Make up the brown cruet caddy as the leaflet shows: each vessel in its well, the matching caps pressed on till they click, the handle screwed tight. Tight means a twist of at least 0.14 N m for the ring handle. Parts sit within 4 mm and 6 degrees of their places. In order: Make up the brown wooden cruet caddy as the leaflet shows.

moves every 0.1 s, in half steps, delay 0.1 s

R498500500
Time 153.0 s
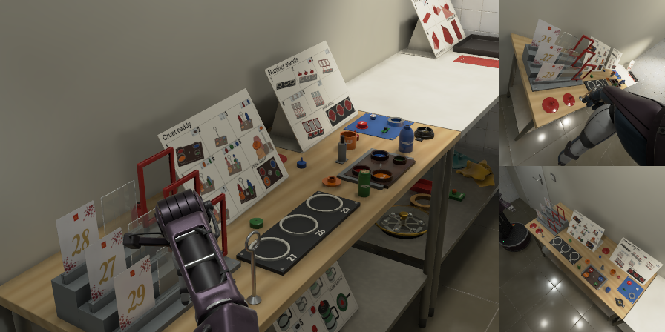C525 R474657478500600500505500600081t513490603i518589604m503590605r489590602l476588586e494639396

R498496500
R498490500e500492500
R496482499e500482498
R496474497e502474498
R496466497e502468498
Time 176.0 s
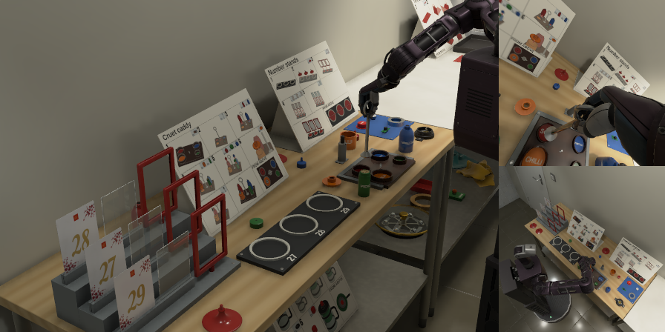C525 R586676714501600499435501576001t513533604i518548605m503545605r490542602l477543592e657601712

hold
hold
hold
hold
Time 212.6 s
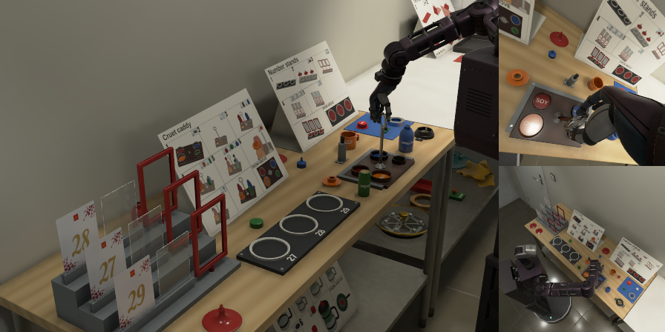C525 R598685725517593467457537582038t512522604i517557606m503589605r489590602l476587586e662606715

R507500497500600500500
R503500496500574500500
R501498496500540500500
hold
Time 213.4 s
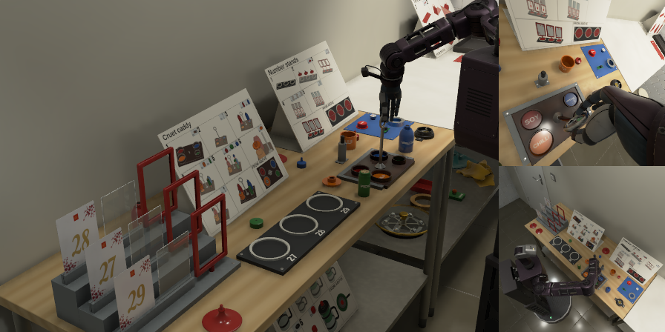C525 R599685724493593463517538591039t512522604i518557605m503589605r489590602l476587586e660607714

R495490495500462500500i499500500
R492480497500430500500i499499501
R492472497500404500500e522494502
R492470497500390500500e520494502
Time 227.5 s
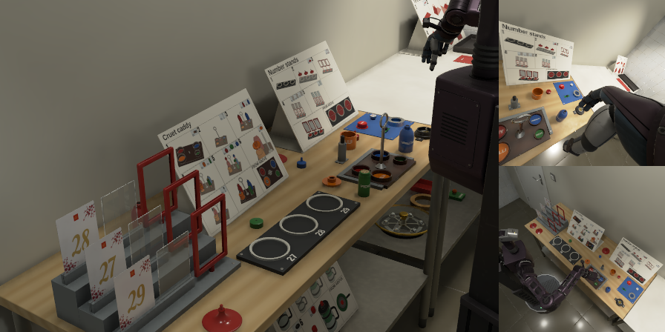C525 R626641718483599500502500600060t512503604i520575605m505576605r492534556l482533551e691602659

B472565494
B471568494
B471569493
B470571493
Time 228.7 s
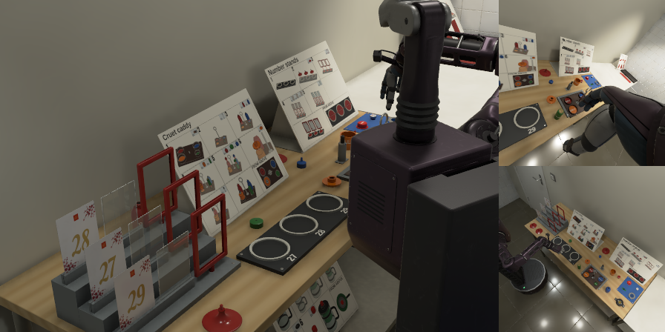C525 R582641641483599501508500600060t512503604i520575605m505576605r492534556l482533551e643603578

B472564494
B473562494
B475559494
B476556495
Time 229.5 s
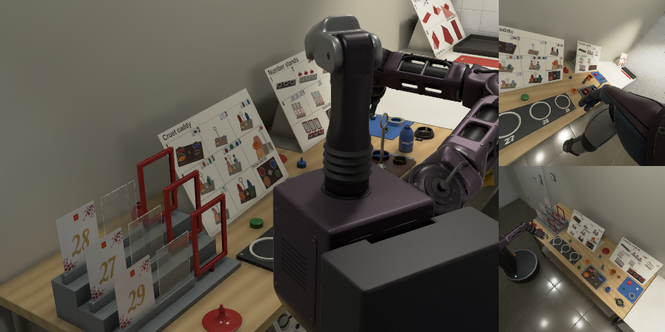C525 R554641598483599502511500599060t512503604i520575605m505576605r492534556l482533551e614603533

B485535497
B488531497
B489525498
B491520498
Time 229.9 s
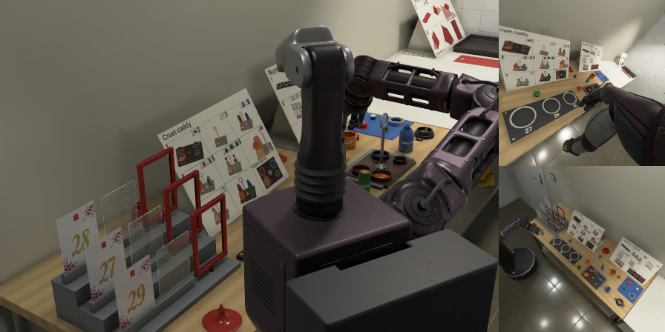C525 R546641585483599502512500599060t512503604i520575605m505576605r492534556l482533551e605603520

B493515499
B496510499
B498505499
B500507499
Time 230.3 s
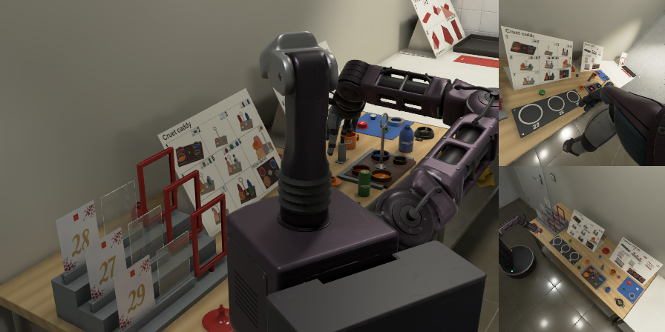C525 R542641579483599502512500599060t512503604i520575605m505576605r492534556l482533551e601603514

B500518499
B501532498
B501546496
B501555495
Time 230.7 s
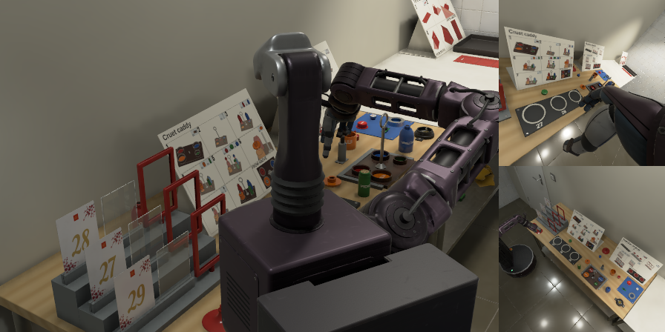C525 R538642577483598502513500599060t512503604i520575605m505576605r492534556l482533551e595602510

B500561495
B501563495
B501560495
B501552496
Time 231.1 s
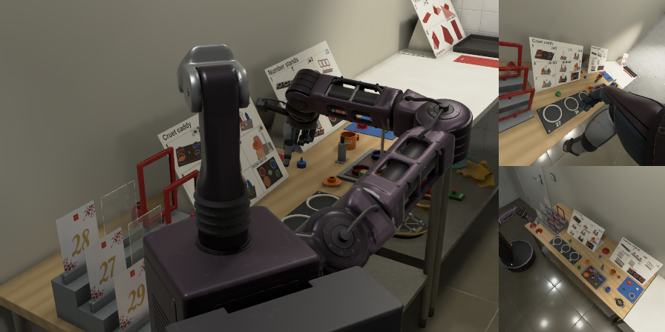C525 R516641565483599503514500599060t512503604i520575605m505576605r492534556l482533551e574602498

B500543497
B500530498
B501515499
B503508499
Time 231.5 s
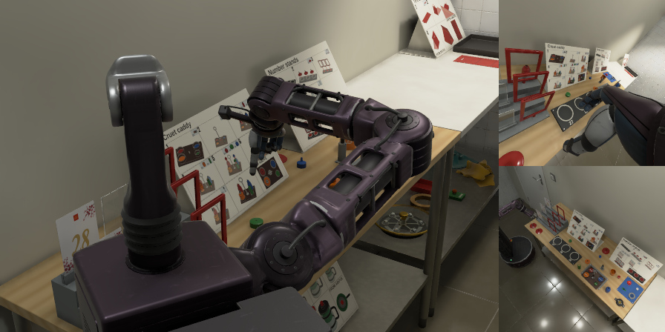C525 R501641557484599503515500599060t512503604i520575605m505576605r492534556l482533551e559603490

B509514498
B517527497
B524539495
B528547495
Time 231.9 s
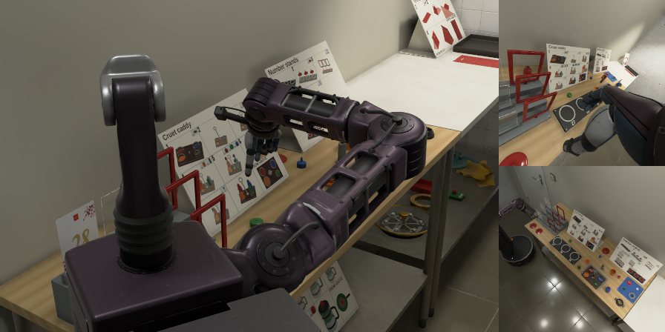C525 R498641558482598503516500599060t512503604i520575605m505576605r492534556l482533551e552603490

B532553494
B533554494
B532552494
B528546495
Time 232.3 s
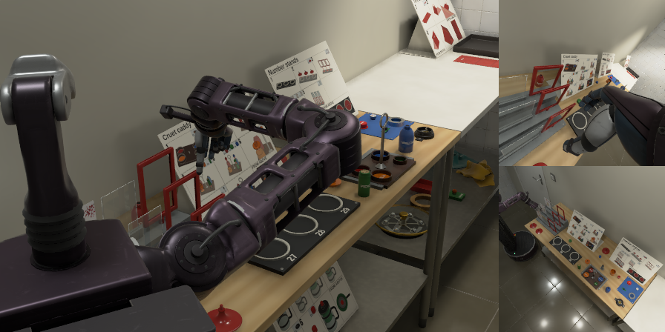C525 R473641559483599503517500599060t512503604i520575605m505576605r492534556l482533551e529602491

B523538496
B516527497
B508513498
hold
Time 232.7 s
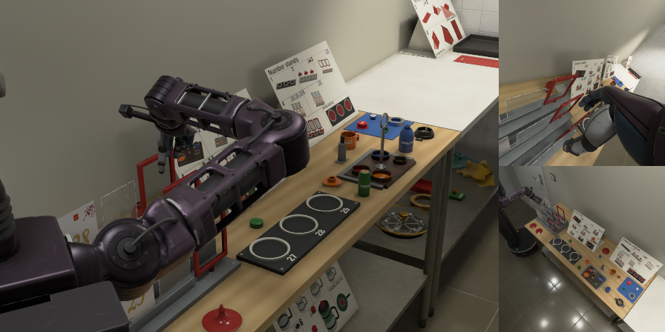C525 R456641562484599503518500598060t513503604i520575605m505576605r492534556l482533551e512603492

hold
hold
hold
hold
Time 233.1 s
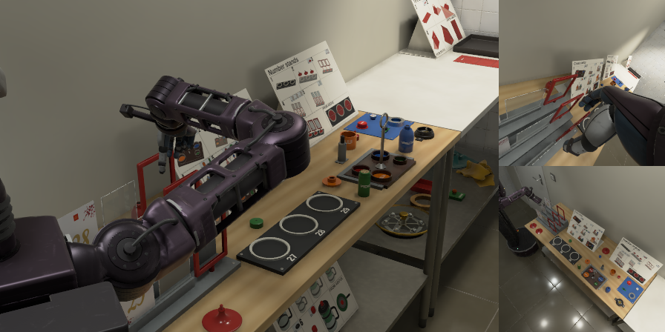C525 R457641562483598503519500598060t513503604i520575605m505576605r492534556l482533551e511603492

hold
hold
hold
hold
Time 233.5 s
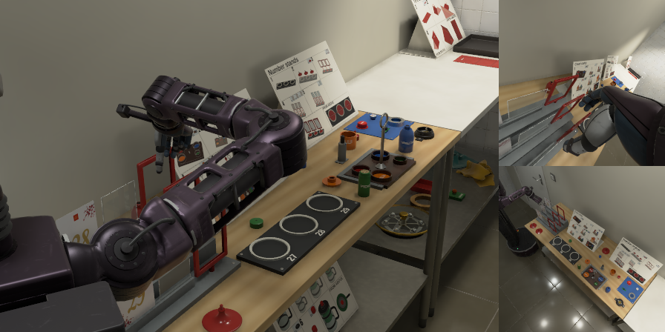C525 R456641562483599503518500598060t513503604i520575605m505576605r492534556l482533551e510603492

hold
B501501500
B507503500
B516507500
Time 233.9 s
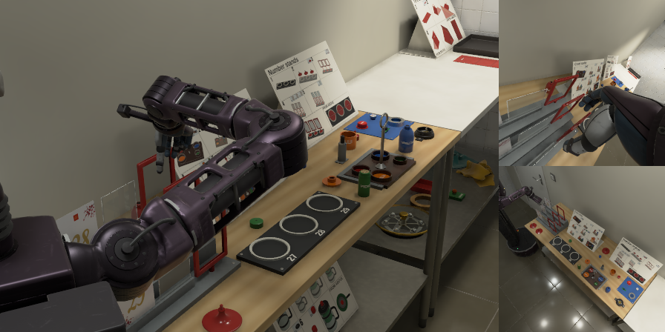C525 R456641562483599503518500598060t513503604i520575605m505576605r492534556l482533551e510603492

B526513499
B536518499
B545521499
B552525499
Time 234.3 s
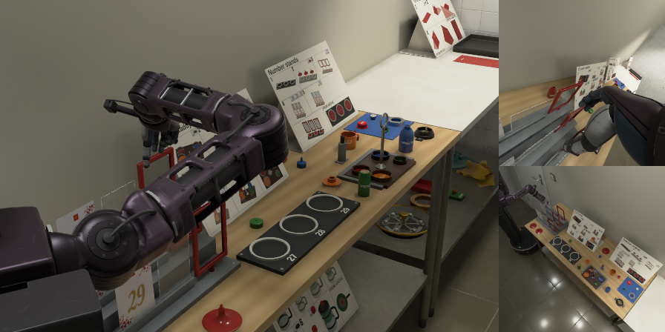C525 R446641570483599504519500598060t513503604i520575605m505576605r492534556l482533551e502602499

B556527499
B561529498
B563530498
B563531498
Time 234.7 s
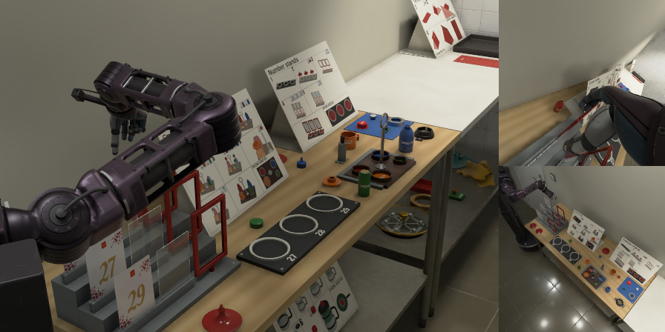C525 R427641587483599504519500598060t513503604i520575605m505576605r492534556l482533551e483602515

B562530499
B557527499
B552525499
B545522499
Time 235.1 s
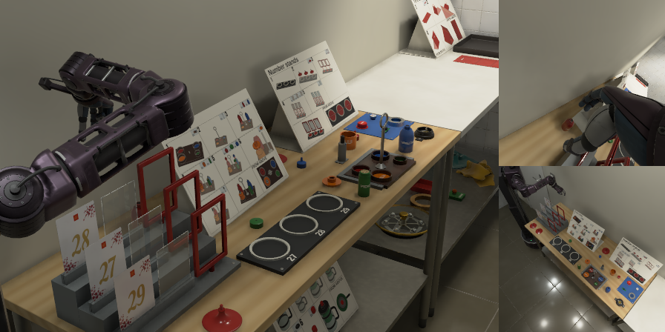C525 R406641606484599503519500598060t513503604i520575605m505576605r492534556l482533551e462602534

B537518499
B528513499
B518509500
hold
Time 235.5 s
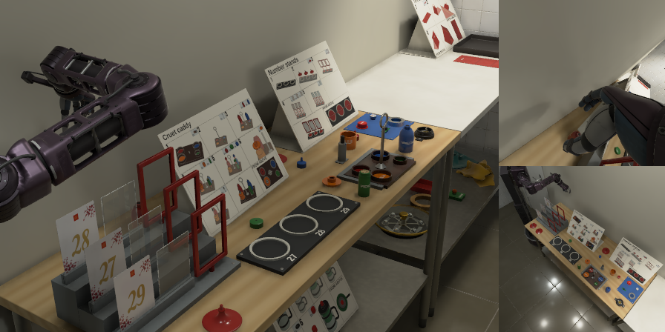C525 R394641616484599503520500598060t513503604i520575605m505576605r492534556l482533551e449603545

hold
hold
hold
hold
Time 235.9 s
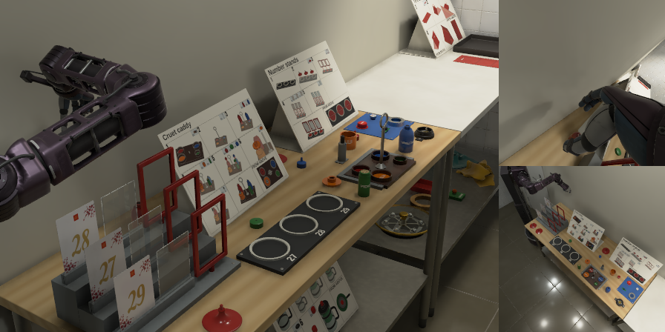C525 R395641616483598504520500598060t513503604i520575605m505576605r492534556l482533551e448603546

hold
hold
hold
hold
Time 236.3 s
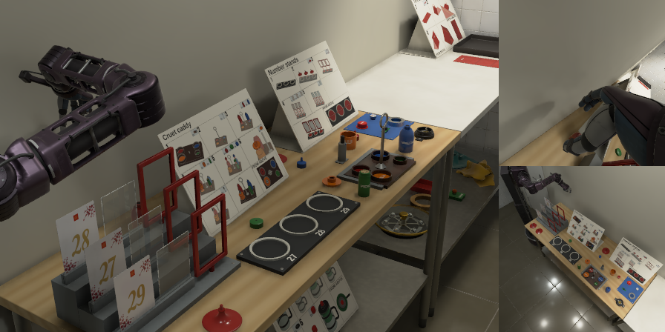C525 R394641617483599503520500598060t513503604i520575605m505576605r492534556l482533551e447602546

hold
hold
R505508497500506500500
R515520497500514500500
R531540495500526500500
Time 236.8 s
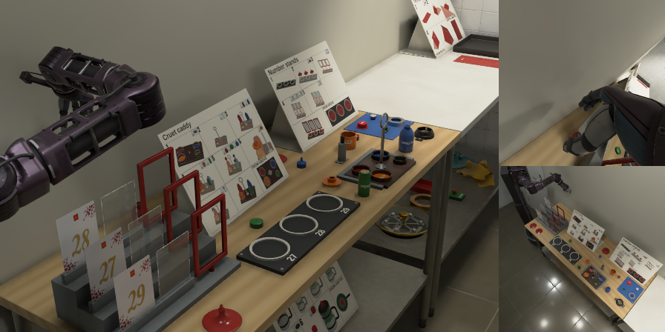C525 R395642616483599504522500597060t513503604i520575605m505576605r492534556l482533551e448603546

R545558498500536500500
R555576502500546500500
R558586506500554500500
R559592513500558498500e489516516
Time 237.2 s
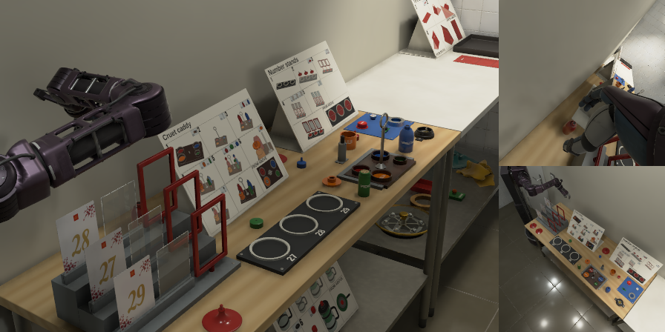C525 R405655617485598508548500588060t513503604i520575605m505576605r492534556l482533551e450607546

R553594520500558498500e477510526
R550594529500560500500e463510538
R544592536502558500500e448518550
R539592544502558498500e435522555
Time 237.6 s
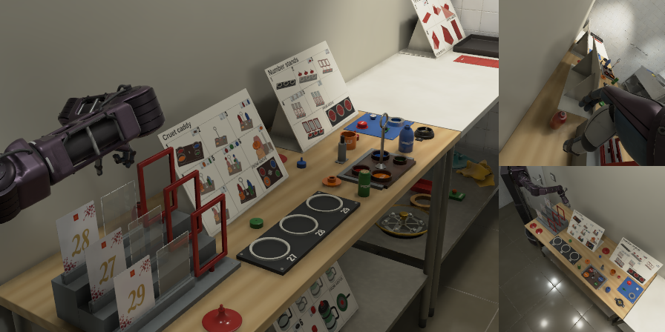C525 R416675622489599513580501561060t513503604i520575605m505576605r492534556l482533551e445610551

R534588547500556498500
R526578547500550500500
R520564544502542500500
R512544533502530500500
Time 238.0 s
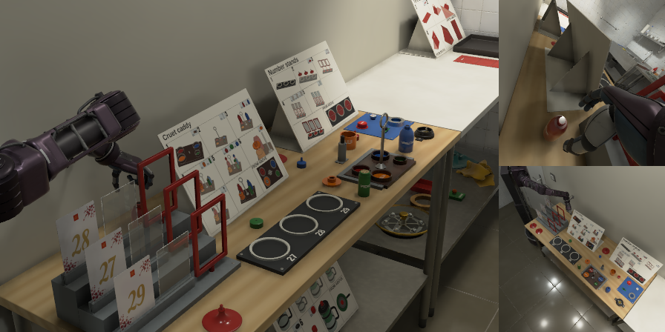C525 R423692632495599516596500527060t513503604i520575605m505576605r492534556l482533551e431617562

R505526519502518500500
R501512508500510500500
hold
hold
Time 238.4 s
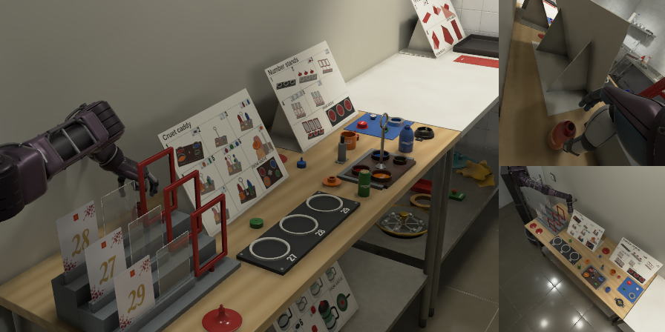C525 R425698636497599517599500515060t513503604i520575605m505576605r492534556l482533551e422624567

R498498498
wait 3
R498508498
R498518498502500500500
R498532500
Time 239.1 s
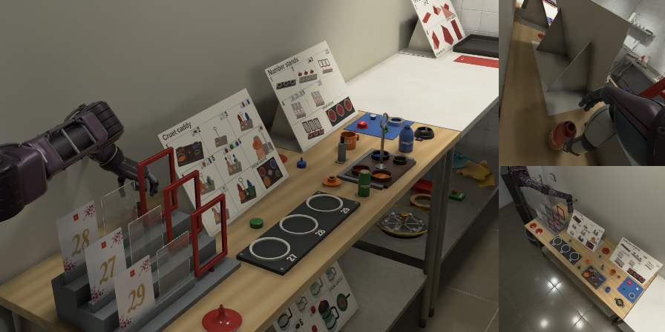C525 R425698636497599517599500515060t513503604i520575605m505576605r492534556l482533551e421625567

R500544500
R500550498
R498546498
R498536498
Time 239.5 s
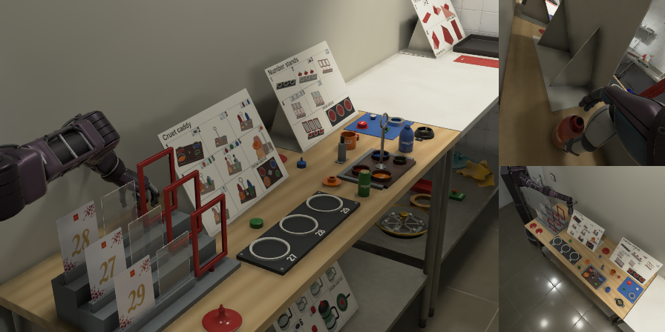C525 R425707637497598517599500515060t513503604i520575605m505576605r492534556l482533551e418631567

R499524496e497528495
R501510496
R501504496
hold
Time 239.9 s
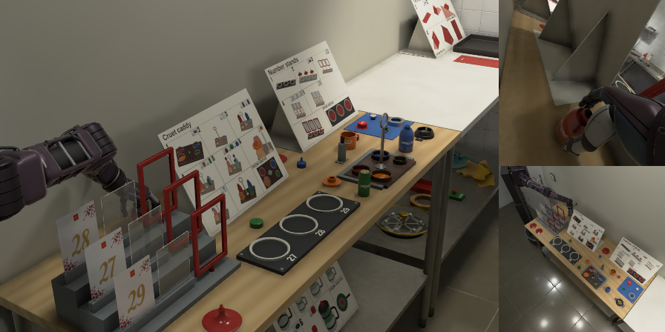C525 R425713636497598517599500515060t513503604i520575605m505576605r492534556l482533551e416636567

hold
hold
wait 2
R500496498
hold
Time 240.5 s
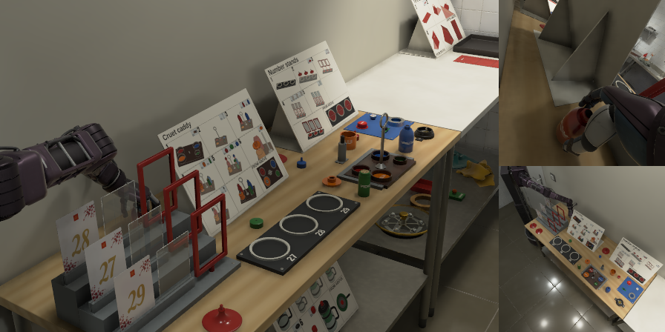C525 R425713637497598517599500515060t513503604i520575605m505576605r492534556l482533551e416636567

hold
R501498496
hold
hold
Rt500512500i500489500m500488500
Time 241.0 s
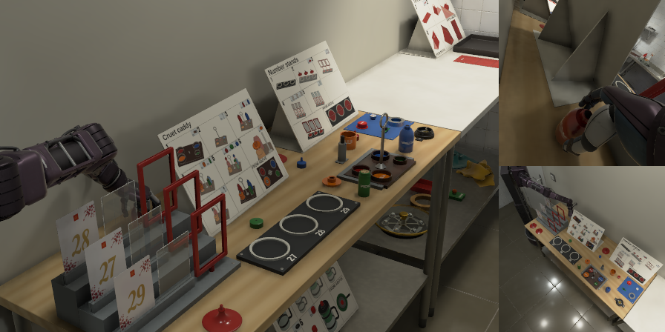C525 R425713636497598517599500515060t513503604i520575605m505576605r492534556l482533551e416636567

hold
Rt500512500i500489500m500488500
Rt500510500i500489500m500493500
Rt500498500i500494500m500500499
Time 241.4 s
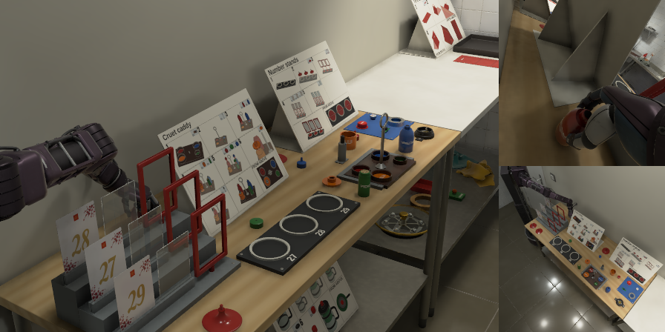C525 R425713636497598517599500515040t513512605i520565606m505565606r492534556l482533551e416636567

Rt500502499i499498499m500497499r500500499l500500499
Rt501510498i499497498m500495498r500500498l500500498
Rt501515498i499496499m500494499r500500497
R498490498t501511499m500495499l501500498
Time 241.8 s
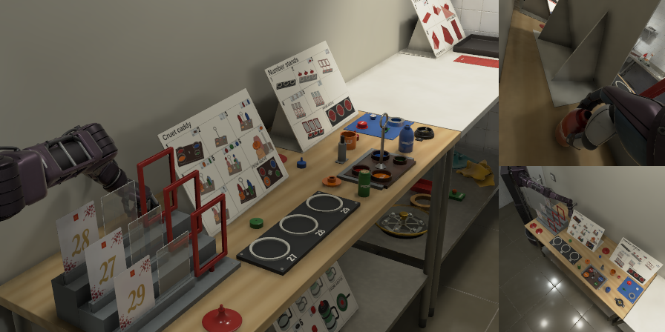C525 R425713637497598517599500515038t513512604i520563605m505564605r492534554l482533549e416636567

R498478498t501512499i499494500m500494499r500500498l501500498
R498458498i499494499m500493499r500500498
R498436498r500500498l500500498
R494418491500490500500t501513498i500493499m500493498r500500498
